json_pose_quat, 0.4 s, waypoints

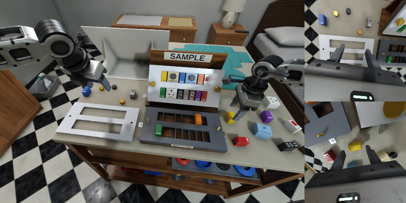R 407 -395 65, 0 0 -100, 93 -36 0, 62. L 507 127 179, 31 -14 -94, -39 -92 0, 62. Base. Head -8 48. Camera 118 -11 506, 66 -9 -75, -14 -99 0
{"right": {"position": [0.407, -0.395, 0.065], "rotation": [0.002, -0.823, -0.567, 0.000], "gripper": 0.062}, "left": {"position": [0.507, 0.127, 0.179], "rotation": [0.036, 0.965, -0.197, 0.168], "gripper": 0.062}, "base": [0.000, 0.000, 0.000], "head": [-0.140, 0.844]}

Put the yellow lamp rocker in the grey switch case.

{"right": {"position": [0.408, -0.394, 0.034], "rotation": [-0.002, -0.817, -0.576, 0.001]}, "left": {"position": [0.507, 0.128, 0.179]}, "base": [0.000, 0.000, 0.001]}
